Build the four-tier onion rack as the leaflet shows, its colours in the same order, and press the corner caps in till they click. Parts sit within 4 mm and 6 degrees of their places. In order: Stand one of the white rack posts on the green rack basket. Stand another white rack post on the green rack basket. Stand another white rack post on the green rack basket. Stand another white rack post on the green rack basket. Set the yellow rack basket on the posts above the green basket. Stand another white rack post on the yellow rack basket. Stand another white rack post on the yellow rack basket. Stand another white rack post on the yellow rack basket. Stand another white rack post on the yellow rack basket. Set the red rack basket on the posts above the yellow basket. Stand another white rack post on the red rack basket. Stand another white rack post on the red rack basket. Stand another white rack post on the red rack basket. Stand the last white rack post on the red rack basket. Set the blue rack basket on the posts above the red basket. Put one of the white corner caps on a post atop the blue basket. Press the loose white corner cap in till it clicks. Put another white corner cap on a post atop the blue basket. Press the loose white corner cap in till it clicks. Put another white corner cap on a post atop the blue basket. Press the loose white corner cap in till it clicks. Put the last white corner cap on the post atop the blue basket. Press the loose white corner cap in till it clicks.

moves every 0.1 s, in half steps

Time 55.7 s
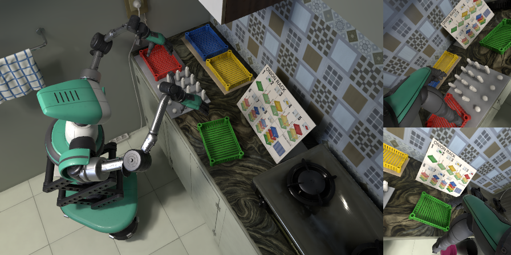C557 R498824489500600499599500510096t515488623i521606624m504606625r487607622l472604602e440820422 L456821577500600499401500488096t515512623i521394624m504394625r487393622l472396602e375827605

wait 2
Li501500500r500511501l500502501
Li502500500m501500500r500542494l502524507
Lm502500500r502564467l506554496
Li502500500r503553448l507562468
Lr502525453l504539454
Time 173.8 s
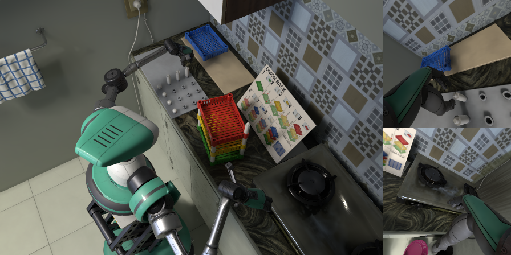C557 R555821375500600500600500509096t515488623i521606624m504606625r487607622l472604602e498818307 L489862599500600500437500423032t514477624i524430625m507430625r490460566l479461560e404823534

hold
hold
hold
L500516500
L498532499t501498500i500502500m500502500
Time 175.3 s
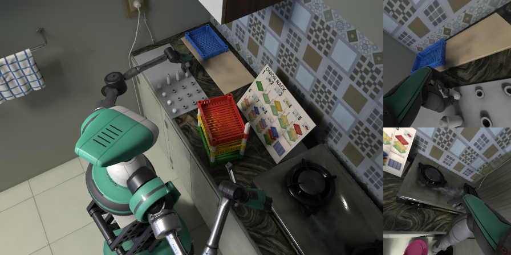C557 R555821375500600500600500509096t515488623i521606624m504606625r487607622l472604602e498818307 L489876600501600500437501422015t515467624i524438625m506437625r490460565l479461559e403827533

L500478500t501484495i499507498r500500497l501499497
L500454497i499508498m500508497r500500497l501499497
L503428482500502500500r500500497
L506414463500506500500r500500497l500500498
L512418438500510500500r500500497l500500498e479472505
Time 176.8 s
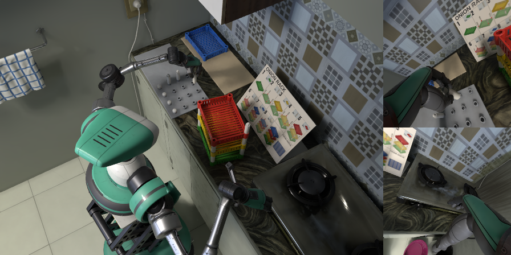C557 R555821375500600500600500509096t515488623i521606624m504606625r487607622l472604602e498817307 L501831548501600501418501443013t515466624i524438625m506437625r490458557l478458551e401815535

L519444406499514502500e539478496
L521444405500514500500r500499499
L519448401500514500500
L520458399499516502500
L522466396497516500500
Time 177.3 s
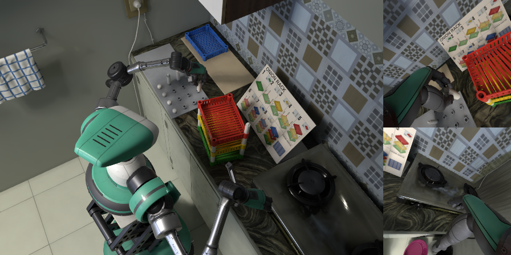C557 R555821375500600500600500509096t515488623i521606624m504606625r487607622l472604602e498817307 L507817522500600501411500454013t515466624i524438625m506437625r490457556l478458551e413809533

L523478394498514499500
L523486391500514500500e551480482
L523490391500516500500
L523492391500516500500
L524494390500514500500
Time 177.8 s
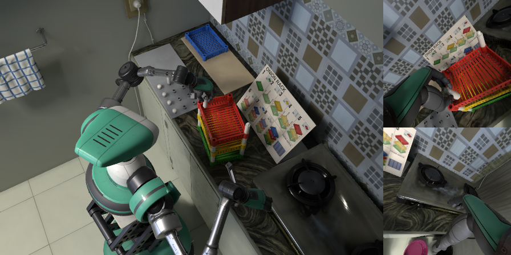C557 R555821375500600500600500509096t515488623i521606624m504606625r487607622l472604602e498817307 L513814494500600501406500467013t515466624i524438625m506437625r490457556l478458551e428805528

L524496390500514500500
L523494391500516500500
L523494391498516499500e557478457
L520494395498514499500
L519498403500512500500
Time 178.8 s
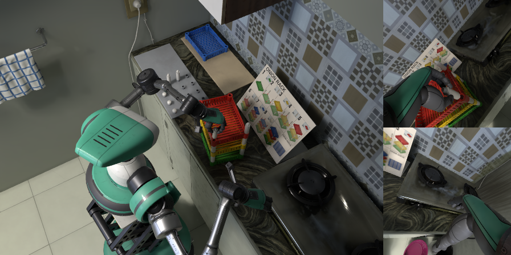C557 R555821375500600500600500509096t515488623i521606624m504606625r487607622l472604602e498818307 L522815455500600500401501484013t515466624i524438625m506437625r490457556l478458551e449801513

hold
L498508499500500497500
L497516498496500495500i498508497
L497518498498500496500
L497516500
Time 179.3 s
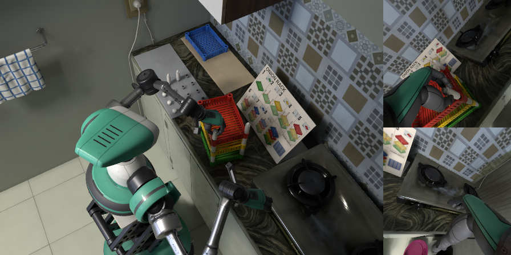C557 R555821375500600500600500509096t515488623i521606624m504606625r487607622l472604602e498818307 L522818455503600499401503484013t515466624i523438625m506438625r490457556l478458551e448803514

L500514500
L500514500
L500514500
L499512502
L499508502
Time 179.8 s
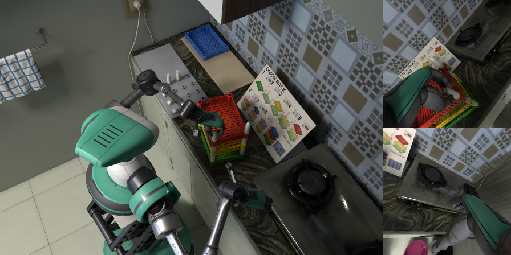C557 R555821375500600500600500509096t515488623i521606624m504606625r487607622l472604602e498818307 L522822455503600499401503484013t515466624i523438625m506438625r490457556l478458551e448805515

L500504500
hold
hold
L500500500
hold
hold
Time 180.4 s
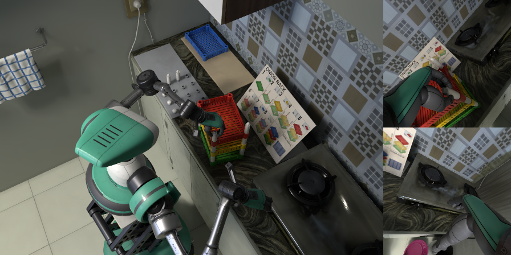C557 R555821375500600500600500509096t515488623i521606624m504606625r487607622l472604602e498818307 L522822455503600499401503484013t515466624i523438625m506438625r490457556l478458551e448805515

hold
L500500500
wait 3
Lt502487496
Lt501494498i499504499m500504498
Lt500501500i500499500m500499500
hold
Lt500501500i500498500m500498500
Lt500502500i500498500m500498500
hold
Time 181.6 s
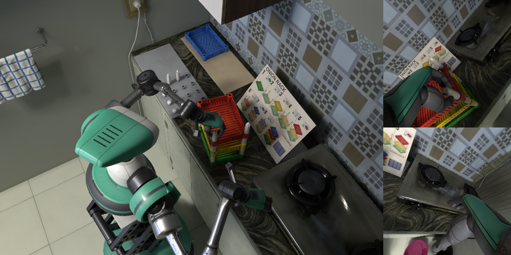C557 R555821375500600500600500509096t515488623i521606624m504606625r487607622l472604602e498818307 L522822455503600499401503484018t515469624i523436625m506435625r490457556l478458551e448805515

hold
Lt500501500r500502502l500501502
L500486500t500506500i500495500m500495500r500502506l501503503
L499468502t500507500r500500505l500502505
L495446511r500501503
L490430525500498500500r500500502l500500502
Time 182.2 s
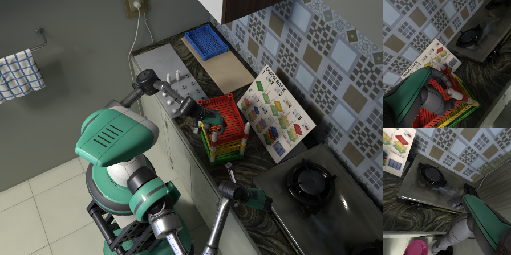C557 R555821375500600500600500509096t515488623i521606624m504606625r487607622l472604602e498818307 L521816455503600499401503484030t515476624i523431625m506430625r490459561l478461556e448802514

L482444553500494500500r500500502l501500502
L472476581500488500500r500500502
L469508600500484500500r500500502
L469524603499484502500r500500502l500500502e436524550
L469532600499484502500r500500502e431524547
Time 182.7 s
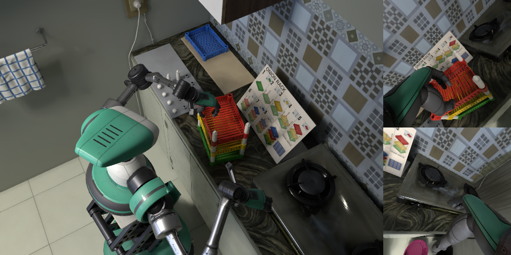C557 R555821375500600500600500509096t515488623i521606624m504606625r487607622l472604602e498818307 L515811476503600499404503474031t515477624i523430625m506430625r490459564l479461558e436803524

L468532597502486501500
L468532597502486501500r500501501l500500501
L469532600500484500500
L469534600500484500500
L470534599500484503500
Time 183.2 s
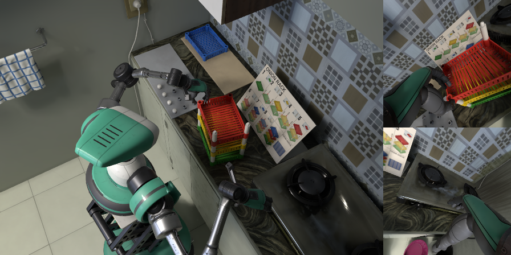C557 R555821375500600500600500509096t515488623i521606624m504606625r487607622l472604602e498818307 L506820502503600500408503460032t515477624i523430625m506430625r490460566l478461560e417811532

L470534599500484503500
L470534599500484500500e431512511
L470536599500484500500
L469538596502484501500
L469542596502484501500
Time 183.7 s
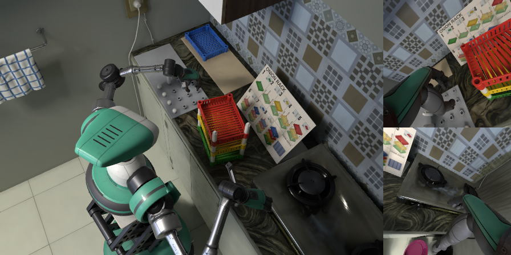C557 R555821375500600500600500509096t515488623i521606624m504606625r487607622l472604602e498818307 L497830528502600500415501448032t515477624i523430625m506430625r490460566l478461560e400815535

L471544594500484500500
L472544595500484500500
L471542594500484500500
L471542594502486501500
L471542594502486501500
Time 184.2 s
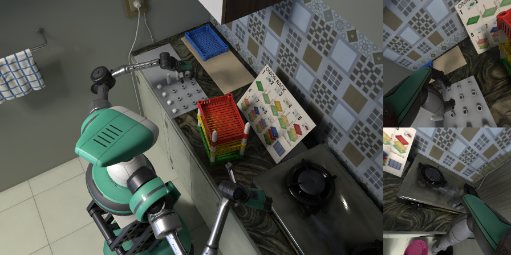C557 R555821375500600500600500509096t515488623i521606624m504606625r487607622l472604602e498818307 L489841553501600500423501436032t515477624i523430625m506430625r490460566l478461560e388819534

L469544596500484500500
L469544596500484500500e482500497
L472544595500484500500
L472542595502484501500
L472542593502484501500
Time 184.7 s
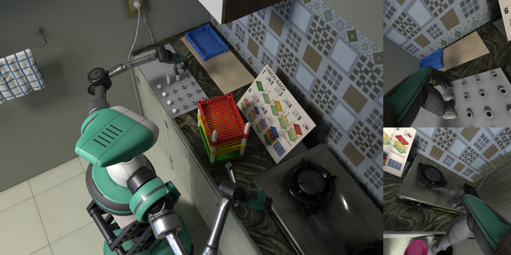C557 R555821375500600500600500509096t515488623i521606624m504606625r487607622l472604602e498818307 L481853578500600500433500426032t515477624i523430625m506430625r490460566l478461560e385820533

L473540586500486500500
L480538567501488498500
L487536540
L495526518
L499510504502498501500
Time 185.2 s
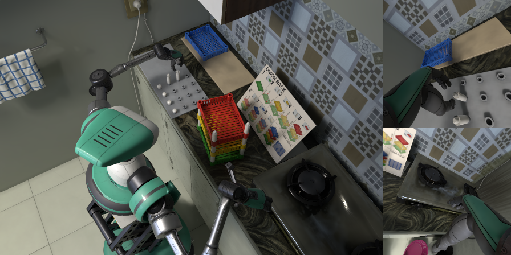C557 R555821375500600500600500509096t515488623i521606624m504606625r487607622l472604602e498818307 L476863593501600500439500421032t515477624i523430625m506430625r490460566l478461560e386822533

L501502498
L501498498500500500500
hold
hold
L498510499
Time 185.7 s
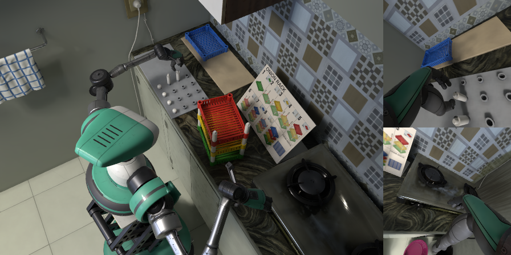C557 R555821375500600500600500509096t515488623i521606624m504606625r487607622l472604602e498818307 L476863593500600500439500420032t515477624i523430625m506430625r490460566l478461560e386823533

L500524500t500501500i500499500
L500540500t501500500m500501500
L500548500t501495499i500502499m500503499r500500499l500500499
L500548500t500499500i500502500m500503500r500500501l501500500
L500538500t500494500i500507500m500507500
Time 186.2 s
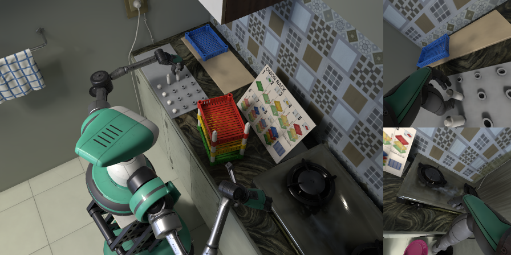C557 R555821375500600500600500509096t515488623i521606624m504606625r487607622l472604602e498818307 L476872593500600500439500420029t515475623i523431625m506431625r490460565l478461559e386825533

L500524500t500491501i500509501m500509501r500500501
L500510500i500509500m500505500
Lt500497500i500504500m500505500
Lt500499499m500502499
Lt501492497i499504498m500505498r500499498l500500498
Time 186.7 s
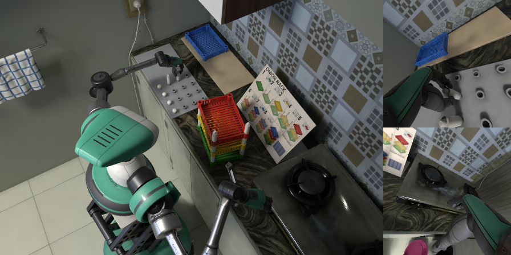C557 R555821375500600500600500509096t515488623i521606624m504606625r487607622l472604602e498818307 L476876593500600500439500420016t515470625i524438626m506439626r490460566l479461560e386826533

Lt502485495i499507498m500507497r500500497l500500497
L500486500t502484495i499507498
L498464499t501484495i499508498m499508497r500500497l501500497
L507438490500502500500r500500497e500478503
L519418477500504500500l501499498
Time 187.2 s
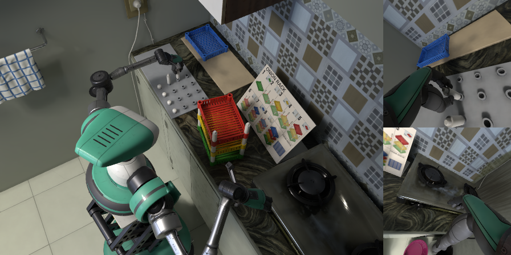C557 R555821375500600500600500509096t515488623i521606624m504606625r487607622l472604602e498818307 L476869592500600500439500421013t515468624i524439625m506440625r491460562l479461556e386824533

L536418459500506500500r500500497l500500498
L551432441500510500500
L564442430500512500500r500500497l500500498
L566446427499514502500
L567446425499514502500
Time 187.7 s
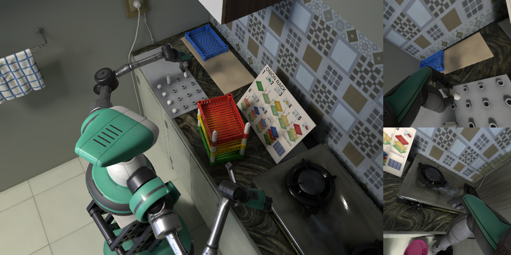C557 R555821375500600500600500509096t515488623i521606624m504606625r487607622l472604602e498817307 L490852577500600500432500426013t515468624i524439625m506440625r491460558l479460553e394821534

L565444426500514500500r499499498l500499499
L565446426500514500500e552482500
L565446426500514500500
L565446426500514500500
L565446428500512500500i498508497r500498499l500499499
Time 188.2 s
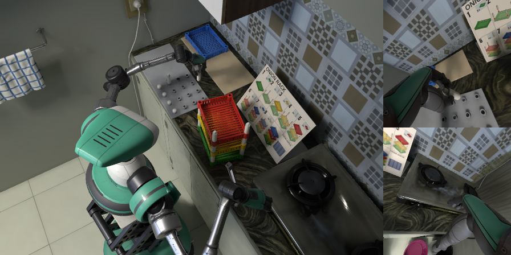C557 R555821375500600500600500509096t515488623i521606624m504606625r487607622l472604602e498818307 L506839560500600500424500435013t515468624i524439625m506440625r490459557l479459552e409817534

L565448428500512500500
L565446426500514500500
L565446426500514500500e565470477
L565446426498514499500e566464473
L565448426500514500500
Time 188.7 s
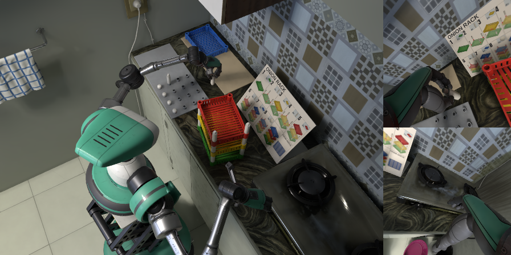C557 R555821375500600500600500509096t515488623i521606624m504606625r487607622l472604602e498818307 L525824539500600500416500445013t515468624i523439625m506441625r490458556l478458551e427810529

L565448426501514498500
L565452426501512498500
L564460430500512500500
L552482444500510500500
L533508464
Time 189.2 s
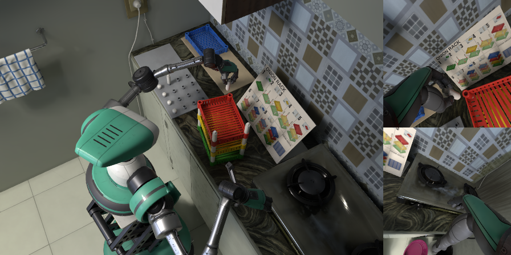C557 R555821375500600500600500509096t515488623i521606624m504606625r487607622l472604602e498818307 L541813522499600500411500455013t515468624i523439625m506441625r490458556l478458551e445802518

L514518483
hold
hold
hold
L500500500
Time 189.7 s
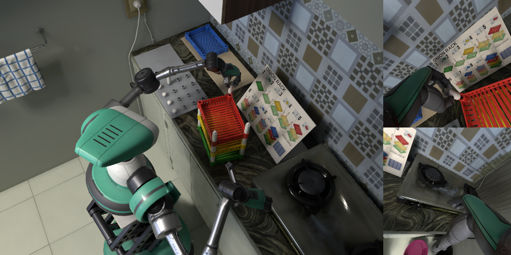C557 R555821375500600500600500509096t515488623i521606624m504606625r487607622l472604602e498818307 L544815519500600500410500456013t515468624i523439625m506441625r490458556l478458551e446803517

L499510502498500496500
L498518503
L498520503498500496500
L500516503
L500514500
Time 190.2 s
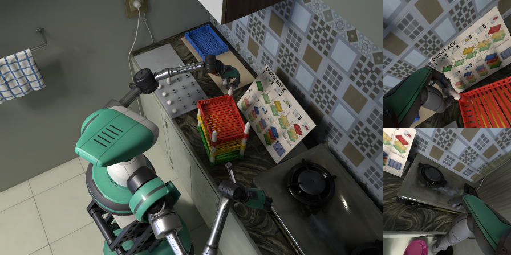C557 R555821375500600500600500509096t515488623i521606624m504606625r487607622l472604602e498818307 L544819520503600499410502456013t515468624i523439625m506441625r490458556l478458551e444807519

L501512498
L500514500
L499514502
L499508502
hold
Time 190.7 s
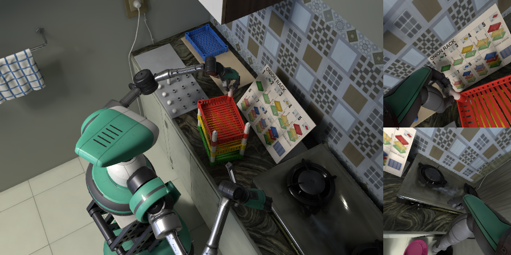C557 R555821375500600500600500509096t515488623i521606624m504606625r487607622l472604602e498818307 L544822519503600499410502456013t515468624i523439625m506441625r490458556l478458551e443808519

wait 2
Lt500492498i499504499m500503499
Lt500499500i500500501m500501500
Lt500501500i500499500m500499500
Lt500502500i500499500m500498500
Lt500502500i500498499m500498500
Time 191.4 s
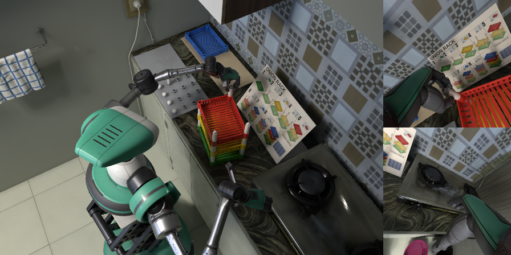C557 R555821375500600500600500509096t515488623i521606624m504606625r487607622l472604602e498818307 L544823519503600499410502456017t515470624i523438626m506439625r490458556l478458551e443808519

Lt500502500i500498500m500498500
hold
Li500498500m500497500r500501502l500501501
L498488499t500504500i500495500m500493500r500503503l501503503e497486500
L500468500t500505500i500494500m500493500r500502506l500502505
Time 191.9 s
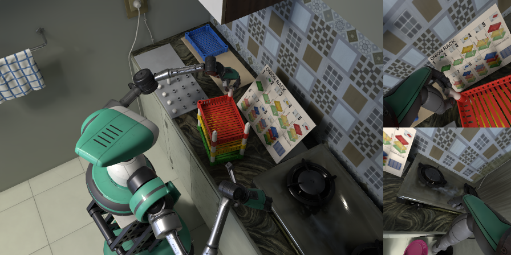C557 R555821375500600500600500509096t515488623i521606624m504606625r487607622l472604602e498818307 L544822519503600499410502456022t515472624i523435625m506435625r490459558l478460552e443807519

L494444505
L482426512r500500503l500500502
L463438528500496500500m501499500r500500502l501500502
L439472548500490500500r500500502
L425512565502488501500r500500502
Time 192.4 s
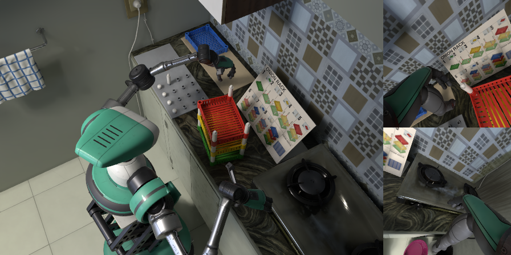C557 R555821375500600500600500509096t515488623i521606624m504606625r487607622l472604602e498818307 L535809527503600500413502451032t515477624i523430625m507430625r490460563l479461557e440802521

L423536568500486500500r500500502l500500502
L425550565499486502500r500500502e426534543
L427552561499486502500l500500502e425528538
L429552560500488503500
L429554560500488503500
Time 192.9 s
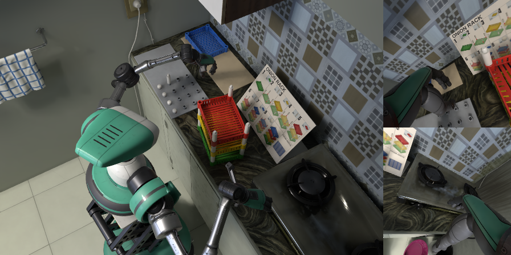C557 R555821375500600500600500509096t515488623i521606624m504606625r487607622l472604602e498818307 L515822543502600500419502441032t515477624i523430625m507430625r490460566l478461559e419810532

L430550561499486502500
L427552561499486502500
L427552561500486500500
L429552560500488500500
L429552560499488502500e424510500
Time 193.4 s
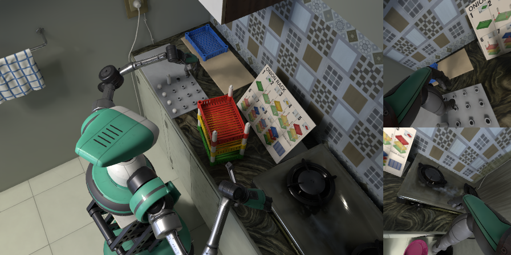C557 R555821375500600500600500509096t515488623i521606624m504606625r487607622l472604602e498818307 L496836559502600500427501432032t515477624i523430625m507430625r490460566l479461559e399817535

L429554560500486503500e429506497
L427554561500486503500e431504493
L429552560500486500500
L427552561500486500500
L429552560500486500500
